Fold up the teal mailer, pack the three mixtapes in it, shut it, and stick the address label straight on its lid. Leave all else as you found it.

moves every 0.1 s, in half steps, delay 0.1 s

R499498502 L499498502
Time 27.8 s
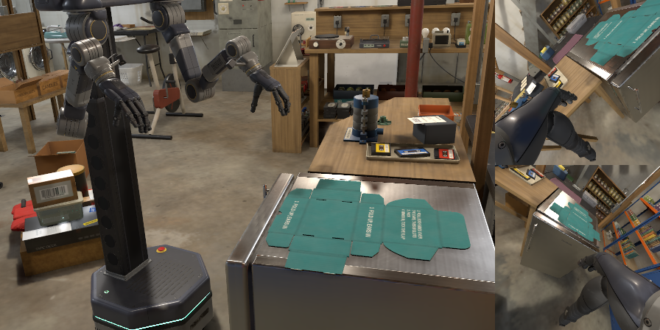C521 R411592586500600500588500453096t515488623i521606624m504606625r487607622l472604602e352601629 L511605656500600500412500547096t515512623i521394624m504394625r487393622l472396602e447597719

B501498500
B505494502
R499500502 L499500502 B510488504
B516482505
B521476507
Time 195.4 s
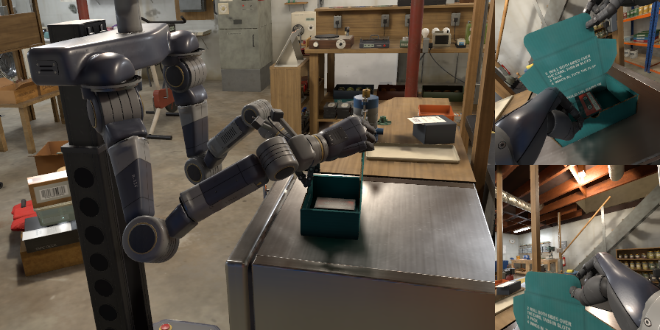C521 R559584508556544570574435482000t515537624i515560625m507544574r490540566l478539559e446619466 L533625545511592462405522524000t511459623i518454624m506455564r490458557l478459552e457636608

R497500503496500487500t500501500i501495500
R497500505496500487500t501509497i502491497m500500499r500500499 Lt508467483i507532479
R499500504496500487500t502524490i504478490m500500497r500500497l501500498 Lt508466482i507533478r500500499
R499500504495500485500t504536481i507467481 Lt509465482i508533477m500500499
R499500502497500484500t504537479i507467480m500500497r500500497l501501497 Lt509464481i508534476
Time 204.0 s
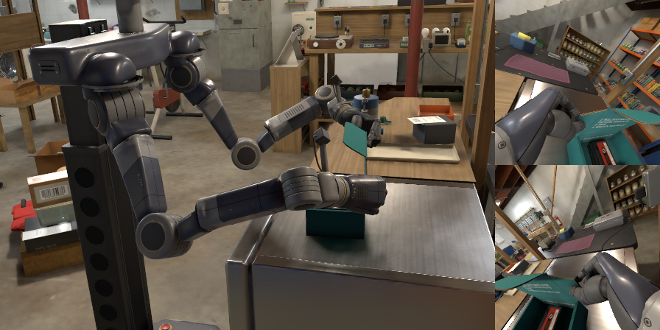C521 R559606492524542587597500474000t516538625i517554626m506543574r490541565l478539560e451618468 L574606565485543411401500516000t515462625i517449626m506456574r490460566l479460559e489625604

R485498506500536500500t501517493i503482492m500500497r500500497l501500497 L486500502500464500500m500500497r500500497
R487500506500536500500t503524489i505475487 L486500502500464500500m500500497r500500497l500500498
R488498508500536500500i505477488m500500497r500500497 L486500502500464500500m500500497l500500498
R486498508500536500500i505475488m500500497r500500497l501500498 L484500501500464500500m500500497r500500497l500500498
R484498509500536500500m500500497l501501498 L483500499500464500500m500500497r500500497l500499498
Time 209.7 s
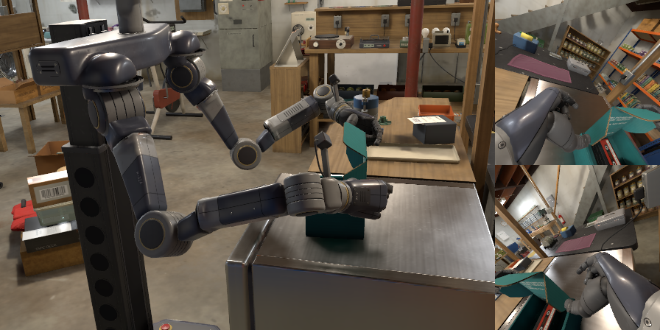C521 R559606488517542589598500481037t515511624i515582625m506544574r490540566l478539560e453614465 L574606568483542411402500519038t515489624i516417625m506456574r490460566l478461559e491624605

R514498519 L506498479
hold
L498500501
hold
hold
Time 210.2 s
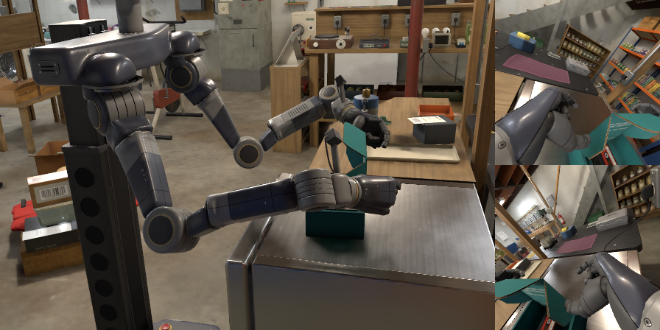C521 R563606492517542589598500481038t515511624i515582625m506544574r490540566l478539560e456613466 L577606564483543411402500519038t515490624i516417625m506456574r490460566l478461559e492622604

hold
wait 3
R488498516t500506500i499495500 L486498489t500494500i500506500
R480498531 L477498480
R479500535t500506500i500495500 L470498477t500494500
R481500533t500504500i500495500 L467498481t500496500i500504500
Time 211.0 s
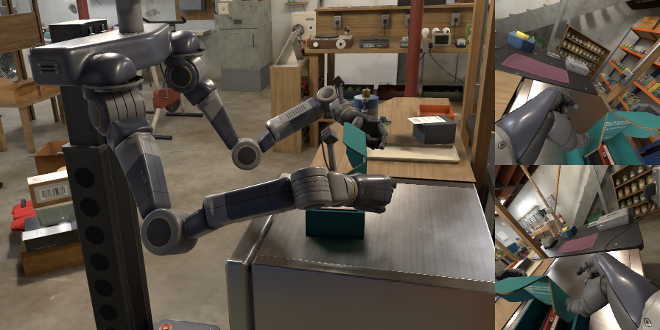C521 R561606495518542589598500481032t515514624i515579625m506544574r490540566l478539560e455615467 L575606561483543411402500519032t515486624i516421625m506456574r490460566l478461559e490624603

R483500534t500503500i500495500 L470498477t500497500i499504500
R489498534t500503500 L473500473t500497500
R494498535t501503500i500496500 L480500466t501497500i500504500
R498498534t501503500i500496500 L483500465t501497500i500504500
R502500527t501503500i500496500e504498501 L490498474t501497500i500504500
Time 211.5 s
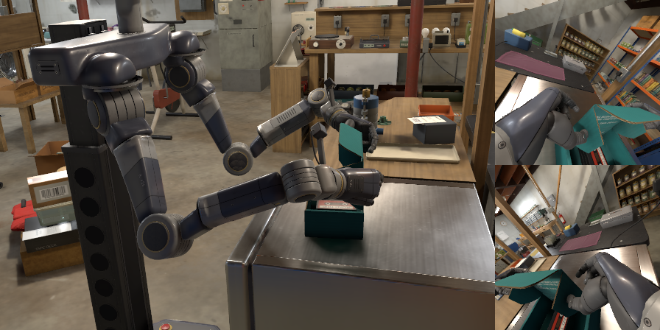C521 R558606503518542589598500481023t513520624i515573625m506544574r490540566l478539560e452619470 L568607554483543411402500519024t514480624i515426625m506456574r490460566l478461559e485627601

R505500515t501503500i500496500 L497498484498500499500t501497500i500504500
R505500509t501498500i500496500 L501500489t501497500i500504500
R505500509i500496500 L502500491t501502500i500504500
R505500509499500498500i500496500 L502500491i500504500
R505498509i500496500 L502500491i500504500
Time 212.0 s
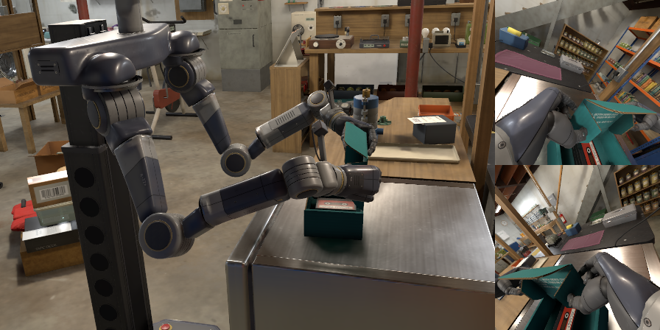C521 R559606508517542589598500481020t514521624i515567625m506544574r490540566l478539560e453618470 L567606549483542411402500519018t514476624i515431625m506456574r490460566l478461559e484627600

R503498510t502506500i501495499m500500499r500500499l501500499 L500500492i500504500
R503498510t502508499i501495498m500500497r500500498l501501498 L500498492i500504500
R505500509t502509499i501495498r500500497 L502498491499500498500i500505500
R505498509i500495499m500500497r500500497l500500498 L502498491i500502500
R505498509501500498500t501506499i501495499m500500497r500500497l500500498 L500498492t501493500i500505499m500500499
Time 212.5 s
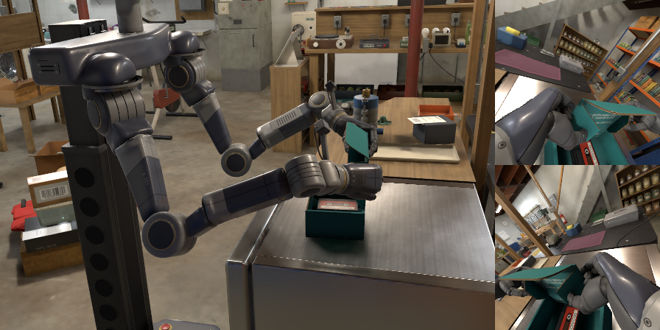C521 R561607510517542589598499481015t514524624i516562624m507544572r490540564l479539558e454618470 L568607547483542411402501519019t514480624i516436626m506456574r490460566l478461559e484627599

R503498510t501506499i501494499m500500497r500500497l500500498 L500500492t501492499i500505498m501500497r500500498l500500498
Rt501508499i501493498m500500497l501501498 Lt501491499i500506498r500500497
Rt501509498i501493498m500500498r500501498l501501498 Li501506499m500500497l501500497
Rt501510498i501492498m500500498r500501498l500501498 L498498499t501493499i501505499r500499498l501499498
Rt500509498i501492498r500501498l500501498 Lt501493499i501506499m500500498r500499498l501499498
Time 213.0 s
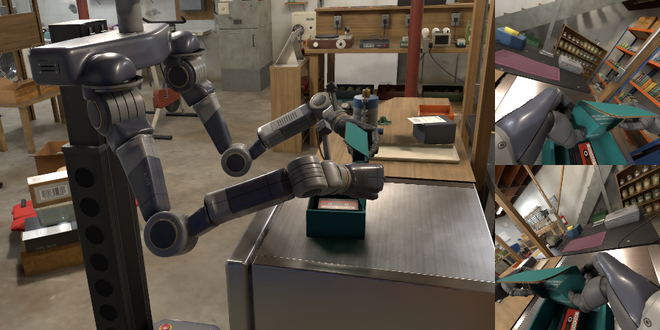C521 R562607510518542589598498481008t515529623i516558623m507544567r490541561l479540555e455618471 L569607546483542411402501519011t515475624i516441624m507456571r490460563l478461557e484627599

Rt500509498i501491497m500501498r500501498 Lt501491499i501507498m500500498r500499498l500499498
Rt500505499i501495499m500501498r500501498l500501498 Lt500491498i501508498m500500498r500500497
Rt500505499i501495499m500501498r500501498 Lt500490498i501508498m500500497l500500498
Rt500501500i500501501r500501498 Lt499496499i500504499m500500497r500500497l500499498
Ri500500501 Lt500497499l500499498
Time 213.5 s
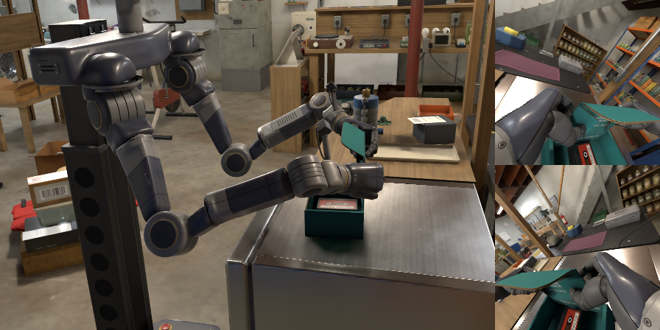C521 R562607511518542589598498481000t515534622i517553623m507545564r490542558l478542552e455618471 L569607545483542411402501519003t515469623i517446624m506456567r490459560l479460554e484627599

Rt500502500i500499500 L497498503t500497499i500503499m500499498l500499498
Lr499499499
Rt500504500i500496499
Lr500499499
Lr500499499
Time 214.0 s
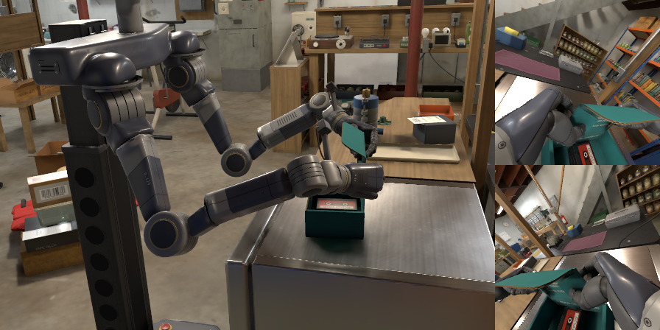C521 R562607511518542589598498481002t515533623i517555624m507545564r490543557l478542552e455618471 L568607546483542411402501519003t515469623i517446624m506455564r490458558l478459552e484627599

Rt501505499i501496499
Ri501495499
Lt501496499
hold
Rt500505499i500495499
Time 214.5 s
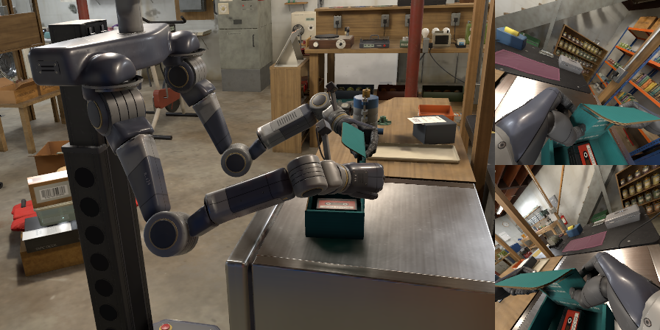C521 R562607511518542589598498481000t515534624i517553624m507545564r490543557l478542552e455618471 L568607546483542411402501519003t515469623i517447624m506455564r490458557l478459552e484627599

hold
R490502503498500494500t500506499 L490500503500500492500
R475506505496498480500i501494498 L474504504496498478500
R467508508494498473500t500507498 L466506506494498473500
R471510507495500475500t500508497i502492497 L468508505495500476500t500495499i500504499m500500499
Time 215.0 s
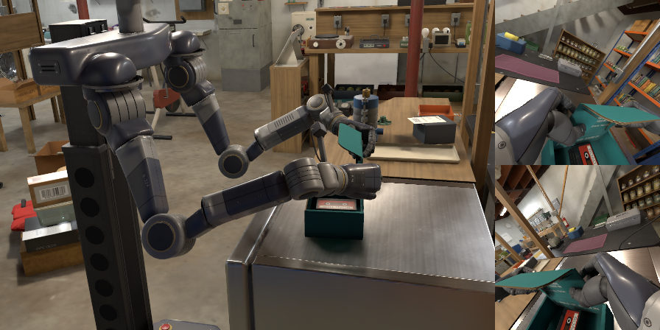C521 R560607511520542589598492482000t516535624i516553625m507545564r490543557l478542552e452621473 L566607546487542410402509518002t515468623i517447624m506455564r490458557l478459552e480629600

R478510504496500478500t500510497i502490496l500500499 L478508502496500480500t501494499i501506499
R482510503496500480500t500511497i502488496m500500499 L482510503497500482500t500492499i501507498r500499499l500500499
R478514504496500478500t500512496i502487495 L478512504496502478500t501491498i502509497
R473520506494500473500t500514495i502485494 L472516504496502472500t500491497i502511495
R469524507493500469500t500515494i502485493 L468522505495500468500t500490496i502512494
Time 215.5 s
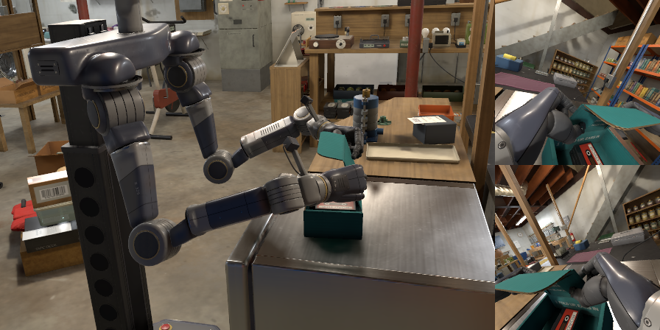C521 R554609512529540587594470482000t516535624i518553625m507545563r490543556l478542551e443628480 L560609547496540408406530518000t516465623i517447624m506455563r490457556l478459551e469633603

R471528509492500467500t500515495r500501499 L470526505494500466500m500500499
R477530507492500467500 L474528504494500466500t501487496i502513495
R480530504493500469500i500487494 L478530504493500471500i502512496
R487524504495500476500 L485524505496500478500
R492512502 L494514502499500488500
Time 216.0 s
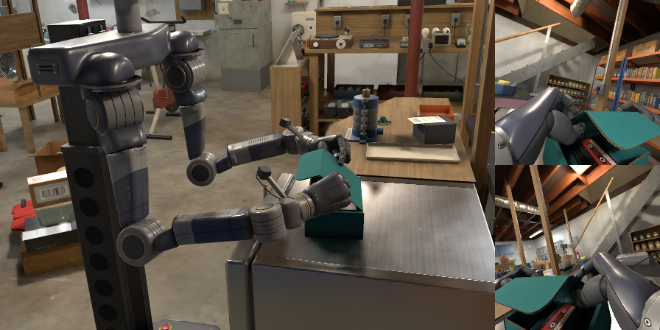C521 R547615513541534585580442485000t515535624i518552625m507545563r490544556l478542551e434634492 L553615548507534406420558515000t514466623i517449624m507455562r490457556l478459551e456636607

R498506501
Rt504516495
hold
R502498499501500502500t502509497i501493497 L500498500499500504500t502492498i501506498
R508490500500496508500t500501500i500499500 L502490499501498510500t500499500i500501500
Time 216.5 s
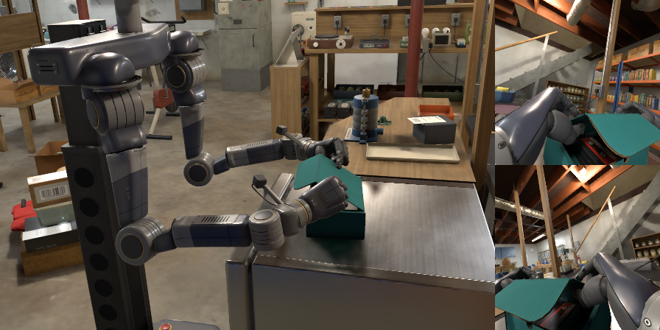C521 R546616514542533584577438485000t513535624i517552625m507545563r490544556l478542551e433634494 L552616549509533406423562514000t514466623i517449624m507455562r490457556l478459551e455636607

R512484497503496516500t500499500i500501500 L506484500503496516500t500502500i500499500
R511484495503498518500t500498500i500503500e516488468 L511482501503498518500t500503500i500498500
R509486489503500518500t500497500i500504500 L511484507503500518500t501504500i500497500
R506488477503500516500t501494500i499509500m500500502r500499502l500499501 L511488517503500516500t501506500i499490500m500500502r500501502l500501501
R500488466501500512500t501485499i498518499m500499505r500498503l501499504 L512490534503500512500t502510500i499485499m500501505r500502503l500501503
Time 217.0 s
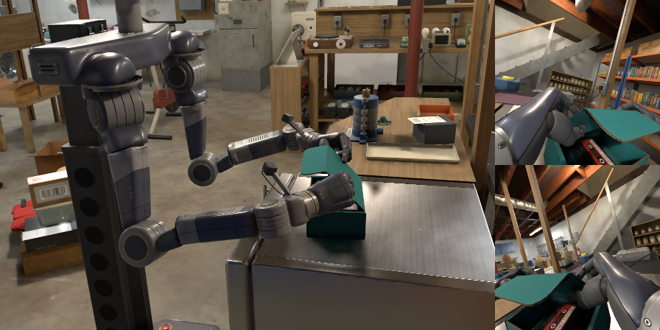C521 R549613512535536586586450486006t513530625i516558625m507545563r490544556l478542551e437632487 L555612549506536407414550514008t513472624i516443626m507455562r490457556l478459551e458636606

R495492447500500508500t502475498i499529498m500497506r500498507l501497504 L513492552502500508500t502510500i499484499m500503506r500503505l501502504
R490494432499500504500t501479499i499525498m499500505r500499504l501499505 L514494569502500506500t501506500i499489499m500501507r500501506l501501505
R487496420501500502500t501491500i500511500m499500506 L514496581t500499501i499498501m500500506r500500504l501501503
R486488431497500503500t500501501i500500501m500501505r500500502l500500503 L516500568503504495500t500496501i500503501m500499505r500500504
R487470464490502507500i500496502m500500504l500499502 L522502533511512486500l500500502
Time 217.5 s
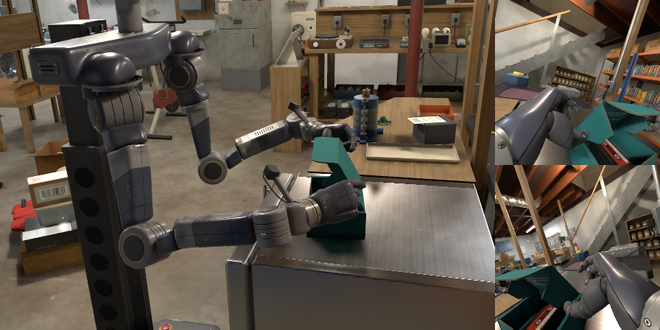C521 R547611494533538586588456485043t515507624i515586624m506544571r490541562l479540556e439629480 L559611567504538408412545515023t515480624i515427625m507457572r490459563l479461556e464635606

R489456491487502512500m500500502l500499502 L528504504519518480500t500497500
R489452497486502515500r500500502l500500502e505478459 L530504495522522477500m500500501r500500502
R487452498486502515500 L527504494522522475500l500500502
R487452500486504515500 L527504494520520477500
R490452503483502513500r500499501l501500500 L527506494520520477500
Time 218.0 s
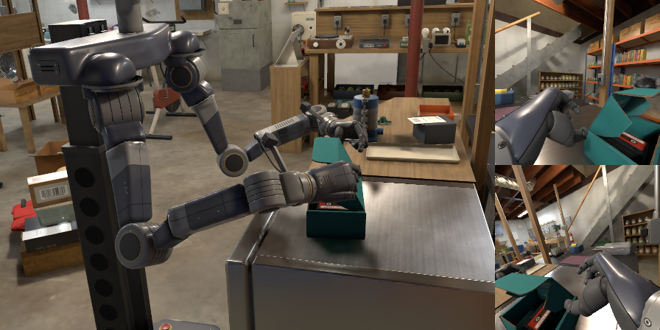C521 R544600491530552580593465488038t515511625i515583626m506544574r490541565l478539559e440624471 L567613568497554416427556539018t515476625i515430625m507457574r490460566l478461559e480630606

R489454505483502513500 L526506490520520477500
R491458511484502515500r500499501 L523506487520520477500l501500500
R492464517484502515500 L520506484522520477500
R494468523484502515500 L517506480522520475500
R494470529484504515500 L514506477520520475500
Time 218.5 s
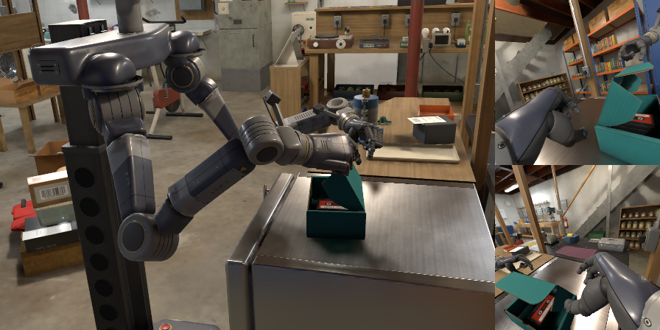C521 R542590493523568570597477491038t515511625i515583626m506544574r490540566l479539559e445614460 L574616564495571429450560563018t515476625i515430625m507457574r490460566l479461559e494622608

R495472533482504516500e533448469 L513508473520520477500
R497474532482502516500e535444471 L512508471520520477500
R498476534482502516500 L510508470520520477500
R497480538482502518500 L507508467520520477500
R500486542482504518500 L502508464520520477500
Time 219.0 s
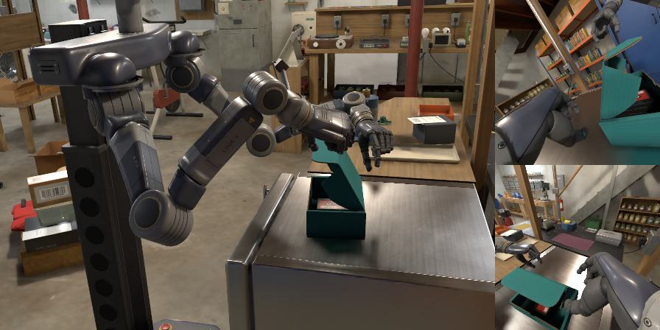C521 R541583501513582556599491490038t515511625i515583626m506544574r490540566l479539559e455600453 L578619557500584445478553582018t515476625i515430625m507457574r490460566l479461559e503614607

R501492546480504518500 L496510459520520477500
R502496549480502518500 L491512455520520477500
R506502555480502518500 L486512452520520477500
R509508560480504518500e557444525 L483510449518520478500
R514512562482504516500 L480510446518518478500
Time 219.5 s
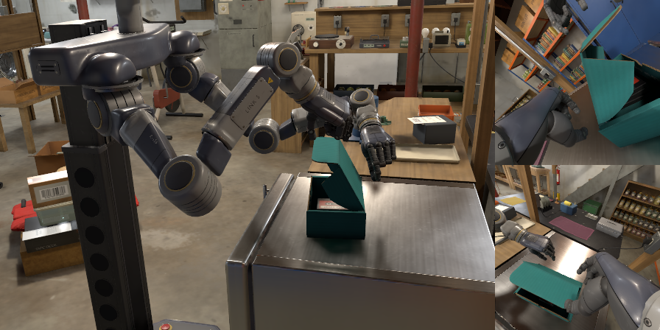C521 R542583514498592540599507488038t515511625i515583626m506544574r490540566l479539559e469585454 L577623545510592462505538593018t515476625i515430625m507457574r490460566l479461559e506610603

R522520567483502513500 L480510446517516480500
R533528576487502512500 L477508444512514486500
R530526566490502509500 L480506454509510489500
R514514533 L489502476
hold
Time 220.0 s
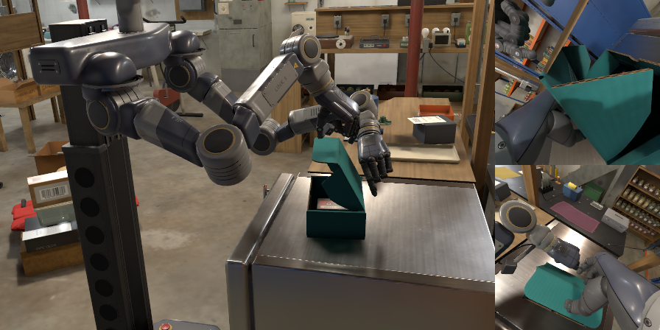C521 R549589531488595528597517484038t515511625i515583626m506544574r490540566l479539559e485575467 L573626532519594472522523595018t515476625i515430625m507457574r490460566l479461559e506608597

hold
R498498499
hold
hold
hold
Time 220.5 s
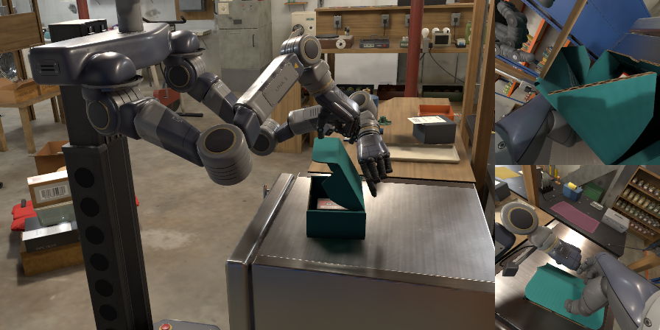C521 R549589531489595528597516484038t515511625i515583626m506544574r490540566l479539559e485575468 L572626531519594472522524595018t515476625i515430625m507457574r490460566l479461559e505609597

R499498502
L496498501
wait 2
R494504500499500490500 L494502502
R488510501496500478500e481518478 L492506502
R485512500495500475500 L490508501
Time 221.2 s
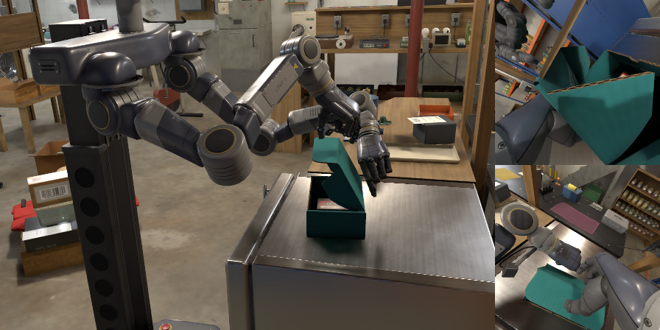C521 R549590531492596528598513484038t515511625i515583626m506544574r490540566l479539559e484576467 L572626532519594472522524595018t515476625i515430625m507457574r490460566l479461559e505609597

R485508500496500474500 L490508501
R486510502496498474500 L492508500
R487512504496498474500 L492506502
R487512504496500474500 L494504502
R484514503496500474500
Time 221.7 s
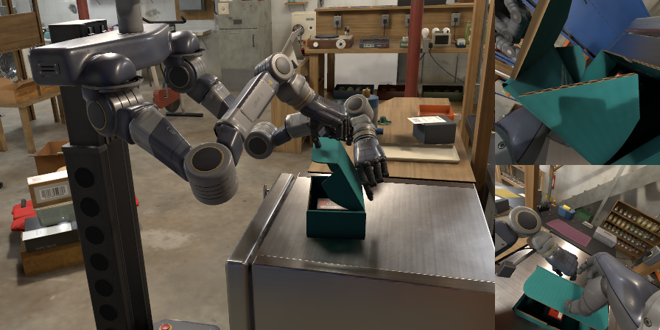C521 R547593531516596524598488484038t515510625i515583626m506544574r490540566l479539559e478583461 L570628532519594472522524595018t515476625i515430625m507457574r490460566l479461559e503611597

R482516503496500472500e469532486
R482516503494500473500e469530488
R486516502495500475500e471532492
R488516503496500474500e469536495
R488516503496500474500e467538495
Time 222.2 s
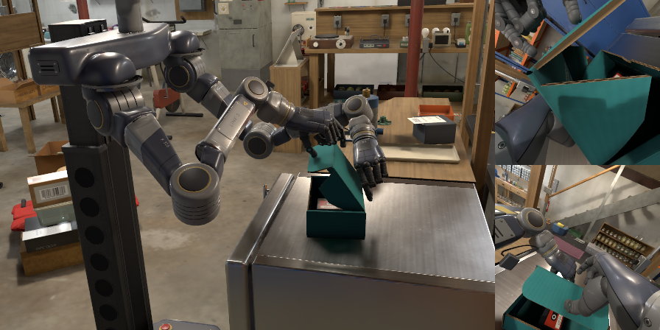C521 R543597531539590520592463485038t515510625i515583626m506544574r490540566l479539559e470592458 L570629532519594472522524595018t515476625i515430625m507457574r490460566l479461559e503611597

R490520503495500476500t500501500e466538498
R499542502498500494500e473532502
R506564500502500514500e487518504
R512560499504500526500e503502503
R514542498504500528500e513490502
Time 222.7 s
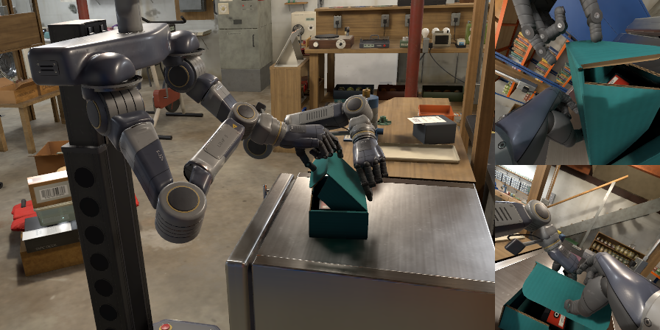C521 R543606532548586519588454486038t515510625i515583626m506544574r490540566l479539559e463600458 L570628532519594472522524595018t515476625i515430625m507457574r490460566l479461559e503611597

R508520500503500518500t500502500e513490502
Re504498499
L496498501
Lt501500500
R500500500t499503500
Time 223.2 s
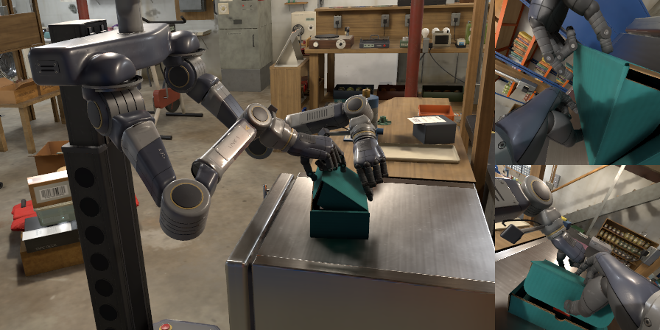C521 R544612531535591521593467485039t515509624i515583626m506544574r490540566l479539559e465599458 L570628532519594472522524595018t514476625i515430625m507457574r490460566l479461559e503611597

R504506501501500504500
R509514502501500510500t499504499 Lt502500500
R506522500501498510500t500504499
R498528501500498508500
R494524502502500506500t500505500
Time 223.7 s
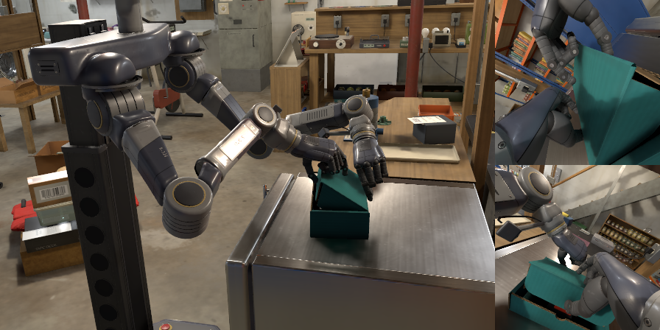C521 R545615531530593522595473486039t515510624i515583626m506544574r490540566l479539559e466598459 L570629532519594472522524595018t514476624i515430625m507457574r490460566l479461559e503611597

R494518502502500506500 Li499500500
R498514501502500514500e511488501
R500514500503500524500e524476503
R498516501503500530500i500499500
R494518502505502530500t501509500i501494500m500500499r500500499
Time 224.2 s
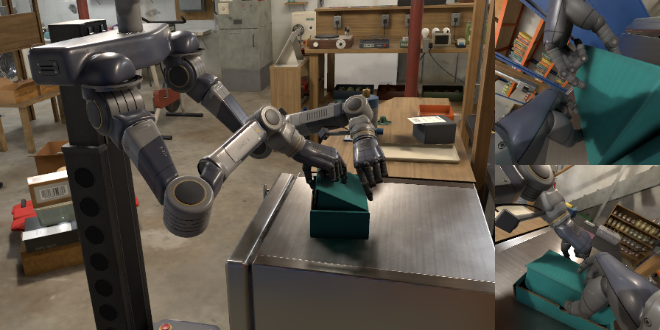C521 R544619532518595524598485486040t515509624i515585626m506544574r490540566l479539559e467597459 L570628532519594472522524595018t514476624i514430625m507457574r490460566l479461559e503611597

R496518501504500528500t501512500i501491500m500500497r500500497l500500498 Lt503500500i501500500
R502518501503500524500t501512500i501489500
R511516501501500510500t501514499i501488499m500500497r500500497l500500497
R516510499499500496500t500505499i500492499m500500497r500500497 Lt501500500
R510504499t500491500i499508500m500500503r500500502l500500502 Lt499500500
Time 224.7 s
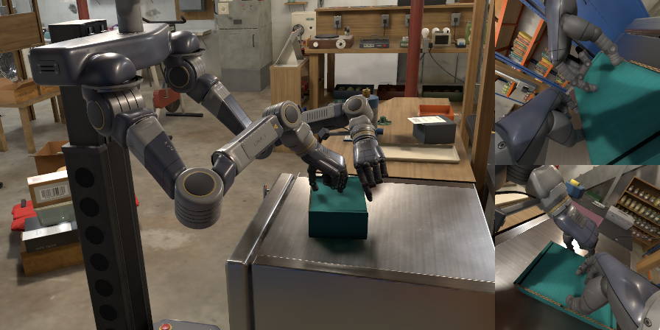C521 R544623531500596526599504485026t516520624i516576625m506544571r490540563l479539557e471595461 L570629532519594472522524595018t517476624i515430626m507457574r490460566l479461559e503612597

R502502501t499489501i498513501r499501503l500500502 Lt498500500
Ri498516501
Ri499513500r500500502l500500502
Rt500499500i499511500
hold
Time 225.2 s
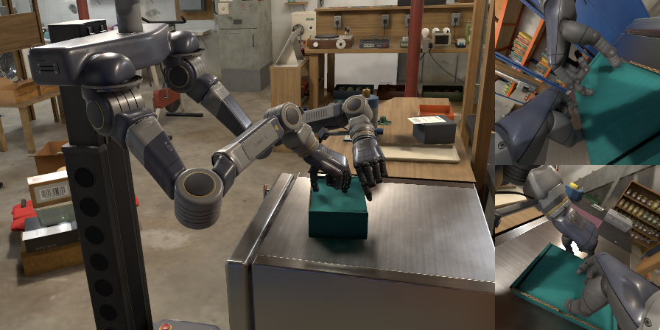C521 R546623531503597526599501485037t515511624i515582625m506544574r490541565l478539559e471595462 L570628532519594472522524595018t515476624i515430626m507457574r490460566l479461559e503612597

Le505496511
Le510494528
Ri499504500 Le515492537
Le515490537
Ri500503500 Le515486537
